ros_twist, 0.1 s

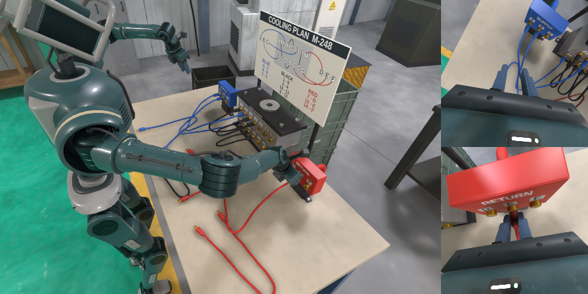R 641 -344 102, 58 -1 -82, -1 -100 1, 16. L 475 337 290, 37 14 -92, 32 -95 -1, 28. Base. Camera 116 -763 808, 34 67 -67, 90 -45 1

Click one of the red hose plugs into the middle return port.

right_twist: {linear: {x: 0.000, y: 0.000, z: 0.000}, angular: {x: 0.00, y: 0.00, z: 0.00}}
right_gripper: {position: 0.031}
left_twist: {linear: {x: 0.000, y: 0.000, z: 0.000}, angular: {x: 0.00, y: 0.00, z: 0.00}}
left_gripper: {position: 0.028}
cmd_vel: {linear: {x: 0.000, y: 0.000}, angular: {z: 0.00}}
